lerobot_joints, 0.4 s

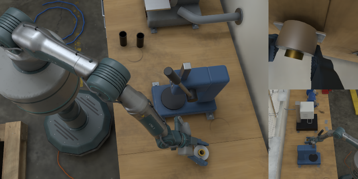R joints 83 78 70 -49 -29 30, 224 -805 44, 45 -68 -58, 84 55 1, 70. Torso joints 397. Camera -110 -659 1179, 29 23 -93, 62 -79 0
{"j1.pos": 82.7, "j2.pos": 78.0, "j3.pos": 70.1, "j4.pos": -48.7, "j5.pos": -28.7, "j6.pos": 30.0, "grip.pos": 77, "t1.pos": 397.2}

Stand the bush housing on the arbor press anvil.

{"j1.pos": 82.3, "j2.pos": 66.2, "j3.pos": 89.4, "j4.pos": -40.2, "j5.pos": -34.2, "j6.pos": 19.7, "grip.pos": 67, "t1.pos": 397.5}
